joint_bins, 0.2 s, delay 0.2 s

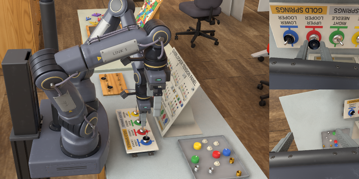R joints -50 -16 -38 90 -31 106 6, 301 -351 1269, 0 0 -100, 0 100 0, 110. L joints -24 39 13 119 -39 42 68, 330 16 948, 0 0 -100, 1 100 0, 29. Torso joints 577. Base. Camera 118 -1280 1839, 12 87 -49, 99 -12 1

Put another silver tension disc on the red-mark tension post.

128 128 128 128 128 128 128 255 126 135 123 130 122 119 133 49 128 128 128 128
